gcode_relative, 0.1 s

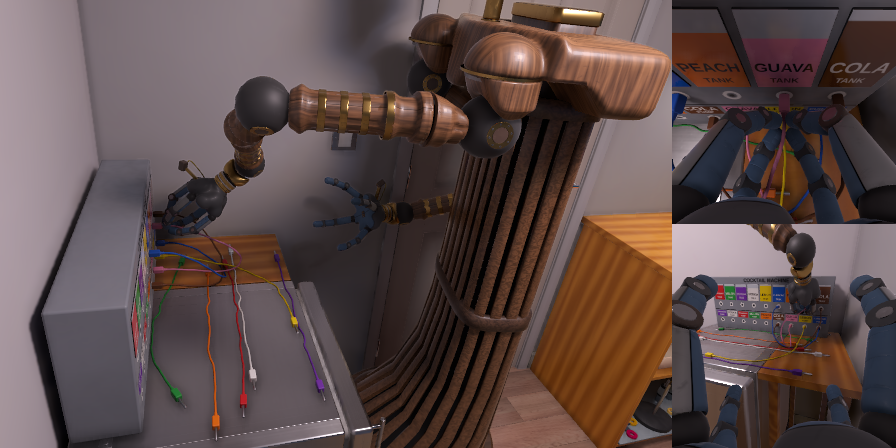R 319 -182 154, 88 45 17, 44 -59 -68, 195, tips 0 -110 179, 109 0 179, 0 109 179, -109 0 179. L 792 -53 154, 75 15 -64, 59 -60 54, 12, tips 0 16 178, 15 -2 178, -1 -16 178, -16 0 178. Base. Camera 486 1170 810, -11 -88 -45, -99 7 10

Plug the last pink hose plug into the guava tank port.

T1 G91 G1 X-0.5 Y0.1 Z0.2
T2 G91 G1 X-6.7 Y-0.7 Z3.3 A0.0 B0.1 C0.5 S33.1
T2 M100 (index) 1.1 -0.1 -0.2
T2 M100 (ring) -1.4 -0.3 -0.1
